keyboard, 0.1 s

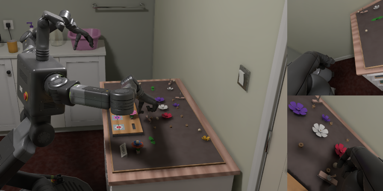R 38 842 1534, 0 100 0, 94 0 33, 25, tips 16 19 107, 17 74 108, 7 44 74, -10 40 66, -21 39 60. L -369 629 2009, 0 100 0, -84 0 -54, 96, tips 15 12 123, 21 -106 124, 4 -106 125, -13 -107 122, -28 -104 102. Base. Camera 893, 1 43 90, 100 -2 0

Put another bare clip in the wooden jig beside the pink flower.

R> d2 f5 x8 thumb 0 -2 0 index 0 2 0 ring 0 0 -1
